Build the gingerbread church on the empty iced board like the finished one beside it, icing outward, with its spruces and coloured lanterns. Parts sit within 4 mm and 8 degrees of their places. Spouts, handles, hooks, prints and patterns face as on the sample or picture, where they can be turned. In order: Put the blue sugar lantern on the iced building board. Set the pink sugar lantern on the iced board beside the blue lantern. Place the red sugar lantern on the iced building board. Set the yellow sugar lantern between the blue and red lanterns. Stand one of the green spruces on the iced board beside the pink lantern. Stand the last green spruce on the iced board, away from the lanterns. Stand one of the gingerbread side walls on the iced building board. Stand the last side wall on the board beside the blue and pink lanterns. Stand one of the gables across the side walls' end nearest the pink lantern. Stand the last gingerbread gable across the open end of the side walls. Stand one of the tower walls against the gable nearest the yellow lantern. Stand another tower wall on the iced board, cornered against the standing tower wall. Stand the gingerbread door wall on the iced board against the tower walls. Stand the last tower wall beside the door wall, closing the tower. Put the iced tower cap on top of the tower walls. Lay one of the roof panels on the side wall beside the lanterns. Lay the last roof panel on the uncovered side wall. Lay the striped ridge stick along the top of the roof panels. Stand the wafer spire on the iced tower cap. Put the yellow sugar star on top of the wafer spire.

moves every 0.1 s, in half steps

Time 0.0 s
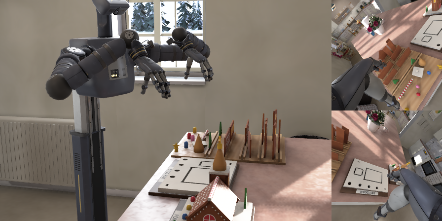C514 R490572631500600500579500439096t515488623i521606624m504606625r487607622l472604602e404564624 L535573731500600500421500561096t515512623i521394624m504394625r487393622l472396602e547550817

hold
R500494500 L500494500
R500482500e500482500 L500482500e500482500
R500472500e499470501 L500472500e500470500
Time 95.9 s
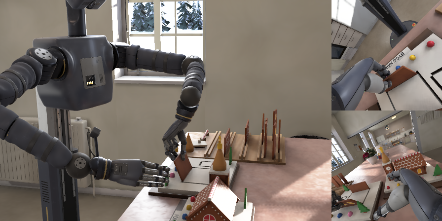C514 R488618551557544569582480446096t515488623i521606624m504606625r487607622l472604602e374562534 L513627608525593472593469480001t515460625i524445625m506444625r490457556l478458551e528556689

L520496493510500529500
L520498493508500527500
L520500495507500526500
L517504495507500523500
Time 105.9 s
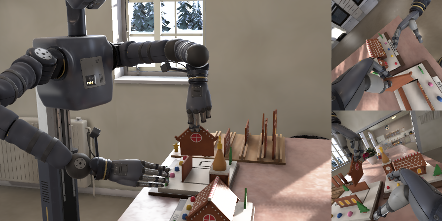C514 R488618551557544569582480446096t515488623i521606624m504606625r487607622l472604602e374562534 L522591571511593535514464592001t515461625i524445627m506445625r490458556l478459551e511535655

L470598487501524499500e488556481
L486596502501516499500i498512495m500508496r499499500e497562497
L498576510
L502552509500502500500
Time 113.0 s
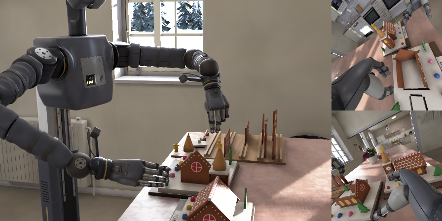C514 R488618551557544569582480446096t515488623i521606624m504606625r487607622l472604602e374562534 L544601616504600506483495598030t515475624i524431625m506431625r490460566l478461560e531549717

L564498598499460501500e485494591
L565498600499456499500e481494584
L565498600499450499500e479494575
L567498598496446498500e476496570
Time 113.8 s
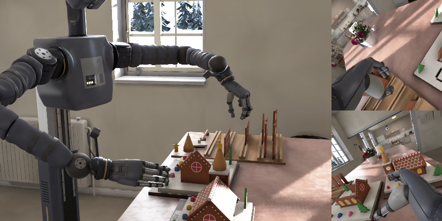C514 R488618551557544569582480446096t515488623i521606624m504606625r487607622l472604602e374562534 L573600660502600502420501560030t515475624i524431625m506431625r490460566l478461560e521548748

L565502600497462497500
L564504601497470497500
L561504601497476497500
L560506602497480497500
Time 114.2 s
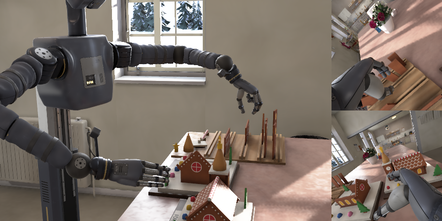C514 R488618551557544569582480446096t515488623i521606624m504606625r487607622l472604602e374562534 L587601682504600500408504539030t515475624i524431625m506431625r490460566l478461560e516548757

L560506602497484497500
L560508602499486499500
L558510604499488499500e486494518
L554512596497490497500
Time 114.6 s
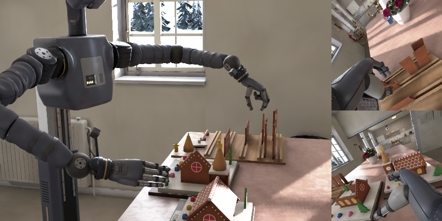C514 R488618551557544569582480446096t515488623i521606624m504606625r487607622l472604602e374562534 L600603705505600499404505528030t515475624i524431625m506431625r490460566l478461560e512547762

L546514585
L533518564500496497500
L519518536
L509516516500498500500
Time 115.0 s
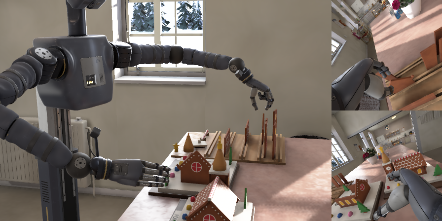C514 R488618551557544569582480446096t515488623i521606624m504606625r487607622l472604602e374562534 L608606719507600498403507525030t515475624i524431625m506431625r490460566l478461560e511548763

hold
hold
hold
hold
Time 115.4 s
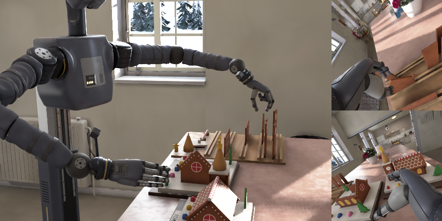C514 R488618551557544569582480446096t515488623i521606624m504606625r487607622l472604602e374562534 L608607719506600498403507525030t515475624i524431625m506431625r490460566l478461560e511549763

hold
L501510499t500495500i500503500m500504500
L504522499i500504500m500505500
L506532497t500495500i500504500m500505500
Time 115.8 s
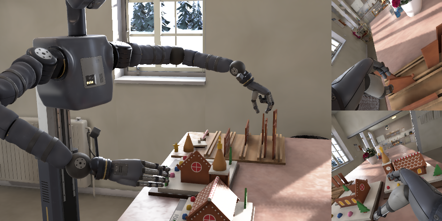C514 R488618551557544569582480446096t515488623i521606624m504606625r487607622l472604602e374562534 L609610719507600498403507525022t515471624i524434625m506434625r490460566l478461560e512549762

L504536499t500496500i500504500m500505500
L503534497t500496500i500504500m500505500
L503526500t500496500i500504500m500505500
L501514501t500496500i500505500m500505500
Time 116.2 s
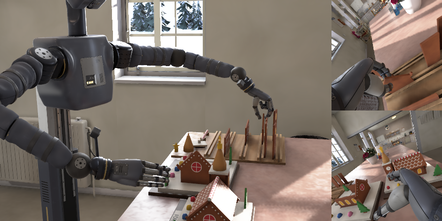C514 R488618551557544569582480446096t515488623i521606624m504606625r487607622l472604602e374562534 L610617719506600498403507525013t515467624i524438625m506440625r490460566l478461560e513552760

Lt500496500i500505500m500505500
Lt500496500i500505500m500505500
Lt500496500i500505500m500505500
Lt500496500i500505500m500505500
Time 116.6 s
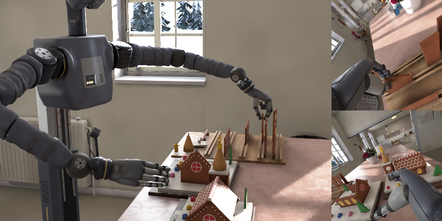C514 R488618551557544569582480446096t515488623i521606624m504606625r487607622l472604602e374562534 L610617719506600498403507525004t515464625i524444625m507445626r490460566l478461560e513552760

Lt500501500i500505500m500500499
L500498500t500496499i499501500m500502499
L500482500t501489496i499503498m499505497r500500499l501499498
L500462497t502482494i498505497m499508497r500500497
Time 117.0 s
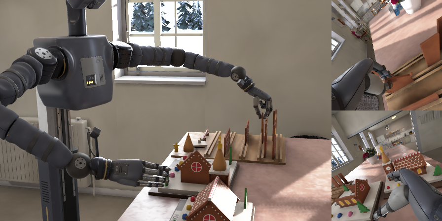C514 R488618551557544569582480446096t515488623i521606624m504606625r487607622l472604602e374562534 L610615719506600498403506525002t515463624i524445625m506446625r490460565l479461559e513551760

L496434493500498500500t502481493i498508497m499509496l501499497
L491414484501494501500i498508497r500500497
L479410465501490507500r500500497l501500498e503472500
L468416443501488510500l500500498
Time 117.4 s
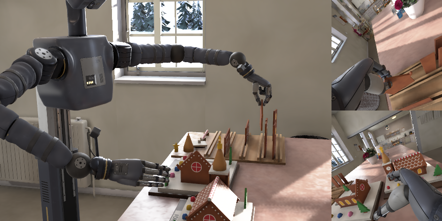C514 R488618551557544569582480446096t515488623i521606624m504606625r487607622l472604602e374562534 L606598714503600499402503519001t515462624i523446625m506446626r490460562l479460556e512547762

L455430423501484513500t501483494r500500497l500500498
L444448411501478516500
L436464407499474517500r500499497l500499498
L428478408499470517500
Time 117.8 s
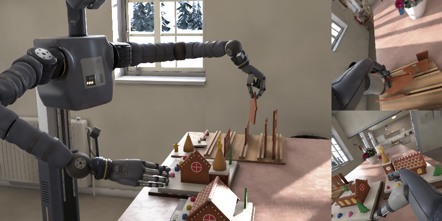C514 R488618551557544569582480446096t515488623i521606624m504606625r487607622l472604602e374562534 L593587695493600498400493502001t515462624i523446625m506446626r490459559l478460554e516544756

L421490412500466518500e528490456
Re504498499 L415500418499460520500r500499498l500499498e526488455
L409512423498454518500e527496452
L406520428496450517500e525504450
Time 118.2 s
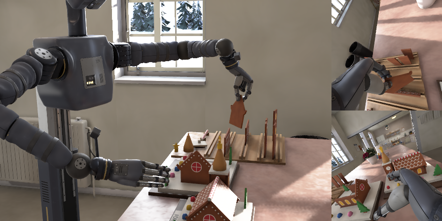C514 R488618551557544569582480446096t515488623i521606624m504606625r487607622l472604602e374562534 L574588677482598492406480471001t515462624i523446625m506446626r490458557l478458552e522542747

L406528428496446517500e525508448
L409534429496442517500m499509495r500498499e526512436
L415540423495440515500e525520429
L422542417494438514500e524520416
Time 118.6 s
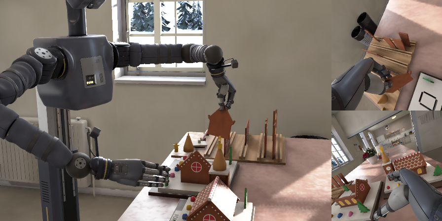C514 R488618551557544569582480446096t515488623i521606624m504606625r487607622l472604602e374562534 L555595660478595479430470435001t515462624i523446625m506447625r490457556l478458551e527545734

L431546411495438512500e522508408
L440544409497440511500e516510405
L450544411497446508500e509524408
L459548421495452507500e503530419
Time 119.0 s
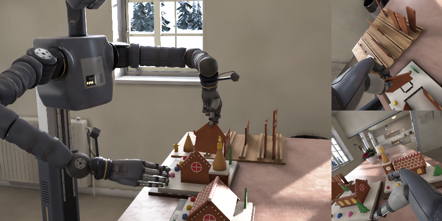C514 R488618551557544569582480446096t515488623i521606624m504606625r487607622l472604602e374562534 L544604642482594470461465415001t515463625i523446625m506447625r490457556l478458551e531548714

L474546448497468505500e499528448
L486536472497484503500
L495520491499492501500
hold
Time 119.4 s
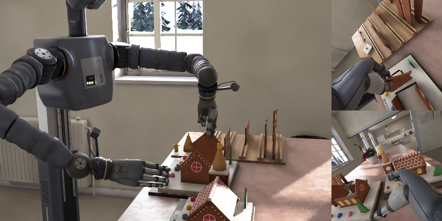C514 R488618551557544569582480446096t515488623i521606624m504606625r487607622l472604602e374562534 L540612634485593466477463410001t515463625i523446625m506447625r490457556l478458551e531553706

L500498500
hold
hold
hold
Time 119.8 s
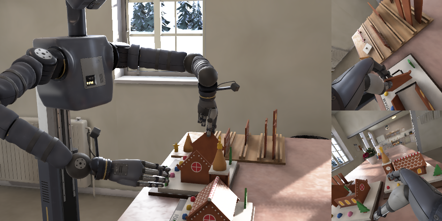C514 R488618551557544569582480446096t515488623i521606624m504606625r487607622l472604602e374562534 L540612634485593465477463410001t515463625i523446625m506447625r490457556l478458551e531553706

hold
hold
hold
hold
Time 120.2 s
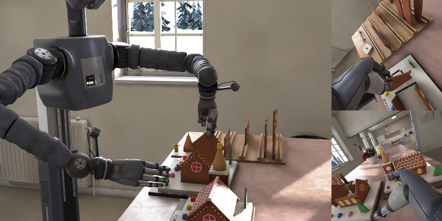C514 R488618551557544569582480446096t515488623i521606624m504606625r487607622l472604602e374562534 L540612634485593465477463410001t515463625i523446625m506447625r490457556l478458551e531553706

L499502499490502501500
L496506496480506502500t500483493i499507497m500508496
L495508497479506503500
L496508498479504503500
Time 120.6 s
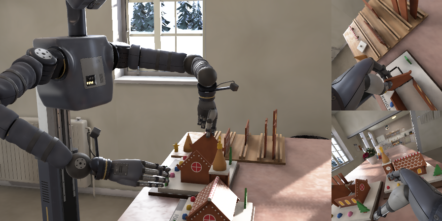C514 R488618551557544569582480446096t515488623i521606624m504606625r487607622l472604602e374562534 L539613633482587454475451417001t515463624i524446625m507447625r490457556l478458551e530555711

L496508498
L499508499496502501500
L500506500
L501504504
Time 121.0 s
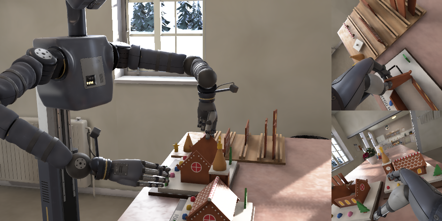C514 R488618551557544569582480446096t515488623i521606624m504606625r487607622l472604602e374562534 L539615632481585451474448419001t515463624i524446625m507447625r490457556l478458551e530557713

L500500506501498499500
L499498501506498497500
L499494490514500495500
L500490479522500494500
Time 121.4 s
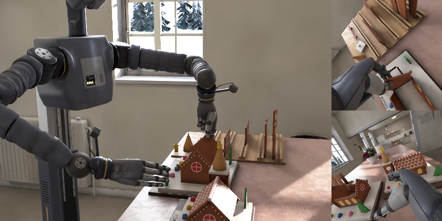C514 R488618551557545569582480446096t515488623i521606624m504606625r487607622l472604602e374562534 L539615633483588456474453416001t515463624i524446625m507447625r490457556l478458551e530556710

L499490472524500494500
L497492470524502494500
L497492473524502494500
L496496477522502494500e491478433
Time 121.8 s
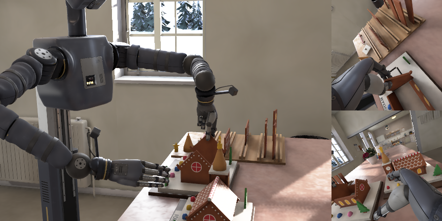C514 R488618551557544569582480446096t515488623i521606624m504606625r487607622l472604602e374562534 L539614626487596475471472408001t515463624i524446625m507447625r490457556l478458551e529554695

L494498478517502492500e490472441
L494500481515502492500e490480453
L489504485513502491500e489486461
L488506489509500489500e492486470
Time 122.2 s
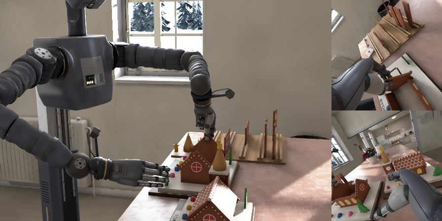C514 R488618551557544569582480446096t515488623i521606624m504606625r487607622l472604602e374562534 L538613623494599486468485406001t515463624i524447625m507447625r490457556l478458551e527549684

L486510491506500492500e493490477
L486512494506500495500e493496480
L490514495506500497500e493498480
L493518495506500500500e494506487
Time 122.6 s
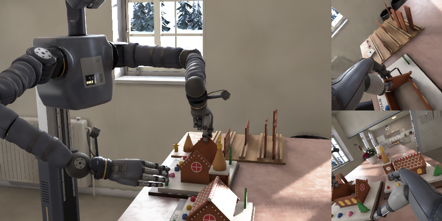C514 R488618551557544569582480446096t515488623i521606624m504606625r487607622l472604602e374562534 L536613621498599490468490406001t515463624i524447625m507447624r490457556l478458551e526546679

L495520497t501482494i498505498
L494522500
Lt502482494i498506498
hold
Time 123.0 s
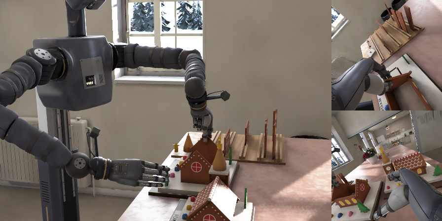C514 R488618551557544569582480446096t515488623i521606624m504606625r487607622l472604602e374562534 L536614621498600491468491406001t515463624i523447624m507448624r490457556l478458551e525547678

hold
L497508503
L500494503499500501500e503486506
L504492507493498501500e508476517
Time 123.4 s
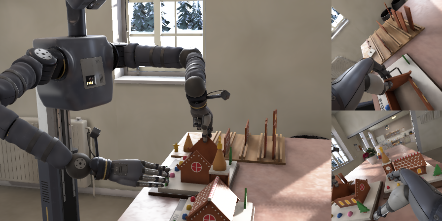C514 R488618551557544569582480446096t515488623i521606624m504606625r487607622l472604602e374562534 L536613621498599490468490406001t515463624i523446625m507447625r490457556l478458551e525545678

L505492514488498505500e514482533
L504494523484498509500e516490550
L506496524481498509500e517496558
L507500526480498510500e517502560
